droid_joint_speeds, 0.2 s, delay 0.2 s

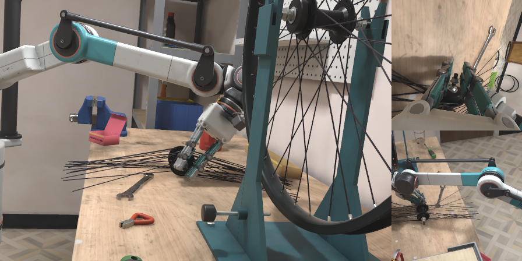R joints -17 67 98 -26 114 -122, 790 132 41, -28 -50 -82, -64 -54 55, 23. Torso joints 18. Camera 1302 -673 275, -52 84 -15, 84 54 10

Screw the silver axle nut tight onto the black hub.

[0.12, -0.72, 0.45, 0.44, -0.90, 0.23, 0.81, 0.000]
